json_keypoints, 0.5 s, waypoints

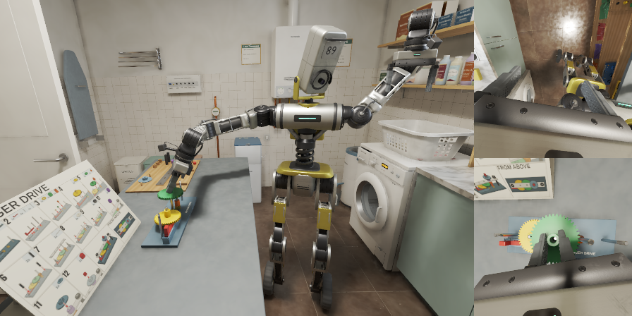R 547 -469 137, 25 -41 -88, -86 -51 0, 20. L 229 332 466, 0 0 -100, 0 -100 0, 110. Base. Camera 1208 17 507, -90 -30 -32, -30 95 -3
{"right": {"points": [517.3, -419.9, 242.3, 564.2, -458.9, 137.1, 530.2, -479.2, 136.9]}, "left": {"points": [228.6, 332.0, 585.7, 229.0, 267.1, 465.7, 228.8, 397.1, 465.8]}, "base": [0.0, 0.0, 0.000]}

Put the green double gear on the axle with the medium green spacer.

{"right": {"points": [517.1, -420.0, 232.7, 555.7, -464.0, 127.4, 538.5, -474.3, 127.3]}, "left": {"points": [228.5, 332.2, 585.6, 228.8, 267.3, 465.6, 228.6, 397.3, 465.7]}, "base": [0.0, 0.1, 0.000]}
